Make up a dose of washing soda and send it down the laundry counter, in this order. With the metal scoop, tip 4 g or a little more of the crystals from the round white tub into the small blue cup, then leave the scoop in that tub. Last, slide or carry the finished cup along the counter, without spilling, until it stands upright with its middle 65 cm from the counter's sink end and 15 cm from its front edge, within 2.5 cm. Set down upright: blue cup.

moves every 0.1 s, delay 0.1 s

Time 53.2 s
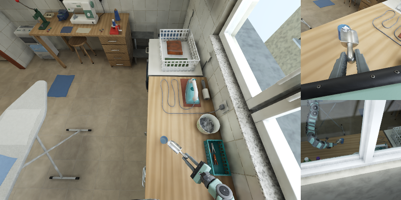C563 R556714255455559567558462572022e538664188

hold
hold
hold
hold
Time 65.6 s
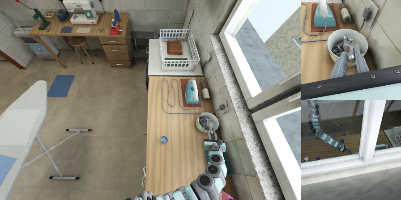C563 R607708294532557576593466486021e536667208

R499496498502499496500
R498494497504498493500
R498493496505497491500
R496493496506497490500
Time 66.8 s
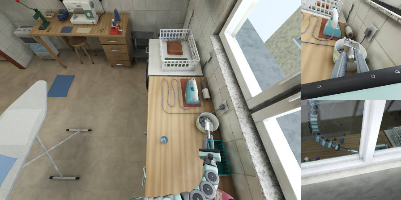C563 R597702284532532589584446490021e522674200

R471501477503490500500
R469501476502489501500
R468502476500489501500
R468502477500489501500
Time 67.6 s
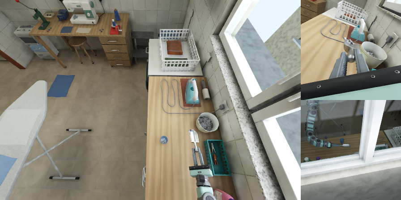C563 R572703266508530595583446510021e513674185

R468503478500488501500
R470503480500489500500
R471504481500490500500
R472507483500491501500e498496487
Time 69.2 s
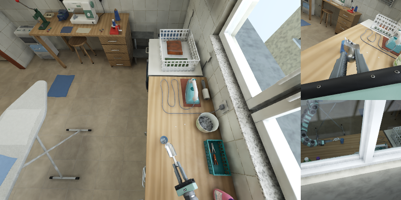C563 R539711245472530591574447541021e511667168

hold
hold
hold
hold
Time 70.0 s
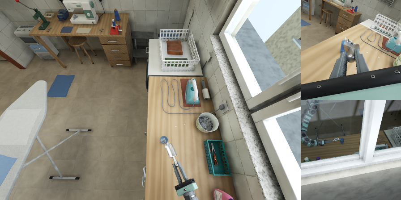C563 R539711245472530591574447541021e511667168

hold
hold
hold
hold
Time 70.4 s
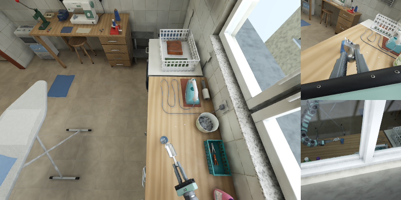C563 R539711245472530591574447541021e511667168

hold
hold
hold
hold
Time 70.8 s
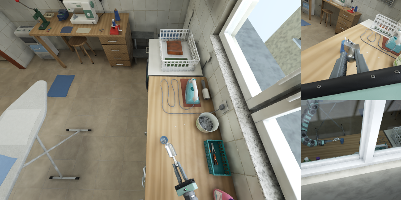C563 R539711245472530591574447541021e511667168

hold
hold
hold
hold
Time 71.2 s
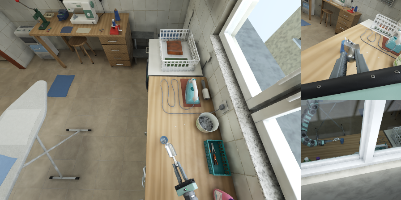C563 R539711245472530591574447541021e511667168

hold
hold
hold
hold
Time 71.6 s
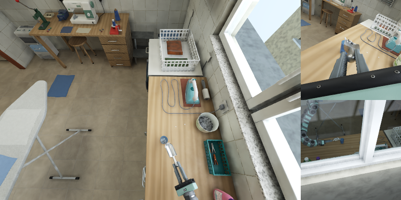C563 R539711245472530591574447541021e511667168

hold
hold
hold
hold
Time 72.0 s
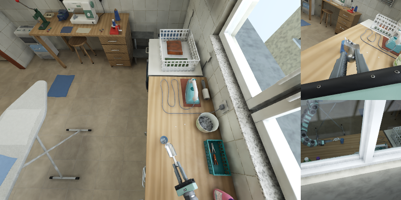C563 R539711245472530591574447541021e511667168

hold
hold
hold
hold
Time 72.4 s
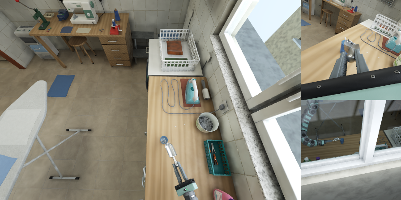C563 R539711245472530591574447541021e511667168

hold
hold
hold
hold
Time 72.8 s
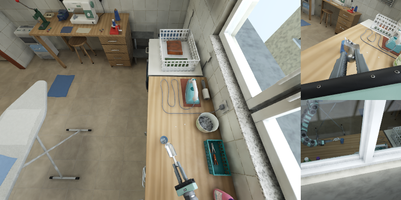C563 R539711245472530591574447541021e511667168

hold
hold
hold
hold
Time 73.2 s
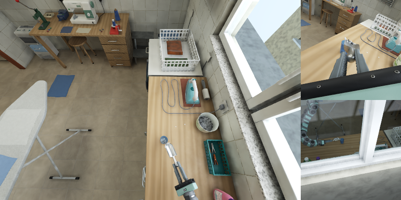C563 R539711245472530591574447541021e511667168

hold
hold
hold
hold
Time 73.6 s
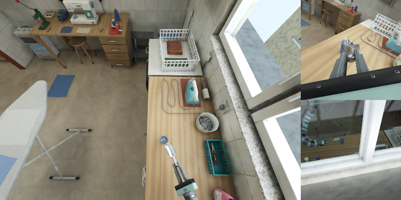C563 R539711245472530591574447541021e511667168

hold
hold
hold
hold
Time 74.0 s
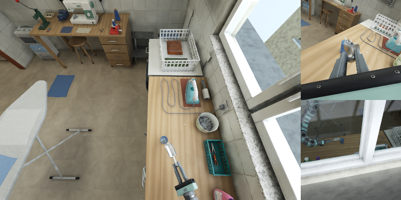C563 R539711245472530591574447541021e511667168

hold
hold
hold
hold
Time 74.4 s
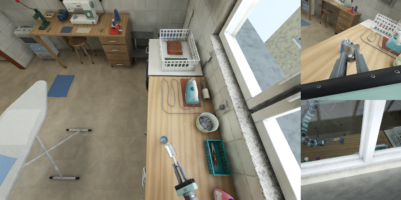C563 R539711245472530591574447541021e511667168

hold
hold
hold
hold
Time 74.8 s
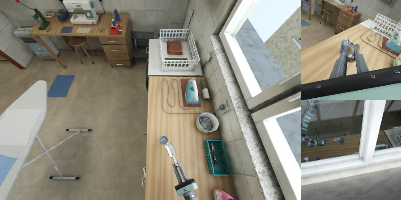C563 R539711245472530591574447541021e511667168

hold
hold
hold
R499500503500499497500
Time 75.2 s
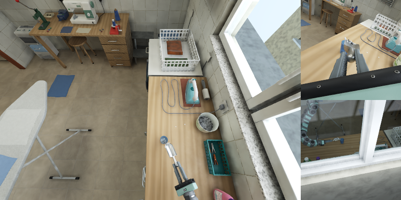C563 R539711245472530591574447541021e511667168

R497500508501497493500
R495501513501496489500
R495501516502495485500
R494501517501494483500
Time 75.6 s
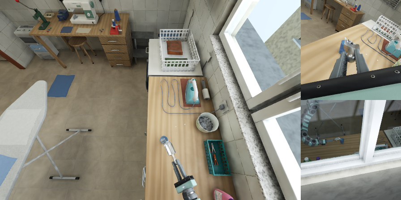C563 R538711249471533590565438544021e510667169

R495500515501494482500
R495496512501493481500
R497495508500493480500
R497493507500493479500
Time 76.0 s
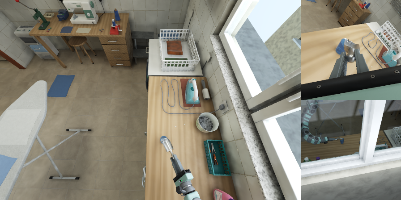C563 R536710255473541587541423549021e507666171

R496492505500492479500
R496492505500492480500
R498492505500491480500
R497493506500490480500
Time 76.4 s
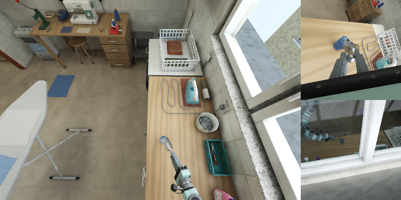C563 R534708257476549584514416553021e504661170

R498493505499490480500
R498493506499490481500e500487498
R497494505500488481500
R496496504502487481500
